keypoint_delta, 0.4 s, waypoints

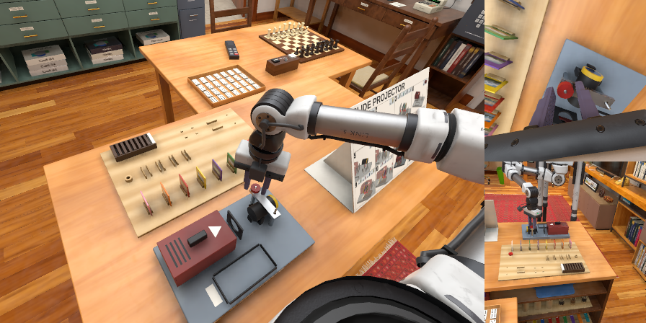R 76 478 347, -1 100 -1, 95 1 -30, 32. Base. Camera 578, 7 75 66, 100 -9 0

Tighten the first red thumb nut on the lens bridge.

R500500500520500494482500506 B500500500
